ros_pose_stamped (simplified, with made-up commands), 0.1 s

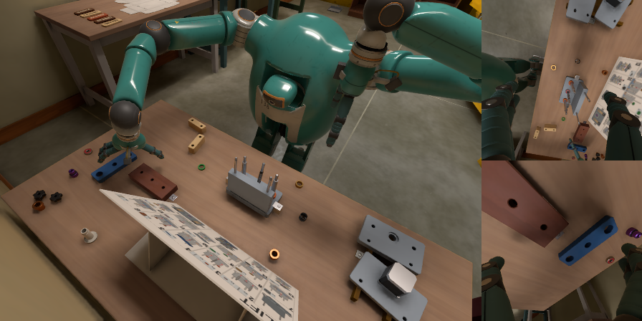R 577 -299 72, -3 -34 -94, 74 -64 21, 126, tips 0 -92 134, 12 91 136, -12 91 135. L 319 224 333, 1 0 -100, 98 22 1, 126, tips 0 75 145, 12 -74 147, -12 -74 147. Base. Camera 821 271 682, -56 -34 -75, -57 82 6
right_pose: {position: {x: 0.5766, y: -0.2987, z: 0.0725}, orientation: {x: 0.901, y: 0.399, z: -0.081, w: 0.151}}
right_gripper: {position: 0.1261}
right_thumb: {thumb_x: 0.0000, thumb_y: -0.0923, thumb_z: 0.1344}
right_index: {index_x: 0.0115, index_y: 0.0910, index_z: 0.1356}
right_middle: {middle_x: -0.0115, middle_y: 0.0909, middle_z: 0.1353}
left_pose: {position: {x: 0.3187, y: 0.2238, z: 0.3333}, orientation: {x: 0.626, y: 0.779, z: 0.000, w: 0.004}}
left_gripper: {position: 0.1261}
left_thumb: {thumb_x: 0.0000, thumb_y: 0.0751, thumb_z: 0.1454}
left_index: {index_x: 0.0115, index_y: -0.0741, index_z: 0.1465}
left_middle: {middle_x: -0.0115, middle_y: -0.0741, middle_z: 0.1465}
base: {forward: 0.0000, left: 0.0000, turn_left: 0.000}

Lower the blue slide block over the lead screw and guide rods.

right_pose: {position: {x: 0.5928, y: -0.3275, z: 0.0637}, orientation: {x: 0.833, y: 0.522, z: -0.107, w: 0.150}}
right_thumb: {thumb_x: 0.0000, thumb_y: -0.0917, thumb_z: 0.1346}
right_index: {index_x: 0.0115, index_y: 0.0915, index_z: 0.1349}
right_middle: {middle_x: -0.0115, middle_y: 0.0907, middle_z: 0.1359}
left_pose: {position: {x: 0.3187, y: 0.2237, z: 0.3333}, orientation: {x: 0.626, y: 0.779, z: 0.000, w: 0.004}}
